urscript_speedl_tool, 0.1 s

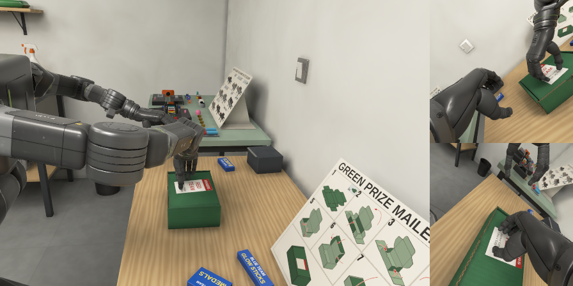R -90 457 864, 0 100 0, -14 0 99, 40, tips 15 19 124, 21 74 125, 4 75 126, -13 75 122, -28 77 109. L -159 373 1016, 48 88 -3, -88 48 6, 60, tips 15 -9 125, 21 -84 126, 4 -84 125, -12 -85 122, -28 -87 109. Base. Camera 1325, 1 35 94, 100 -4 0

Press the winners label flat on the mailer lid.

speedl(in_tool([0.005, 0.003, 0.033, 0.00, 0.00, 0.00]), a=5) # right
rq_move(148) # right
set_thumb([0.000, 0.000, 0.000]) # right
set_index([0.000, 0.000, 0.000]) # right
set_middle([0.000, 0.000, 0.000]) # right
set_ring([0.000, 0.000, 0.000]) # right
set_little([0.000, 0.000, 0.000]) # right
speedl(in_tool([0.000, 0.000, 0.000, 0.00, 0.00, 0.00]), a=5) # left
rq_move(96) # left
set_thumb([0.000, 0.000, 0.000]) # left
set_index([0.000, 0.000, 0.000]) # left
set_middle([0.000, 0.000, 0.000]) # left
set_ring([0.000, 0.000, 0.000]) # left
set_little([0.000, 0.000, 0.000]) # left
set_base([0.000, 0.000, 0.00])
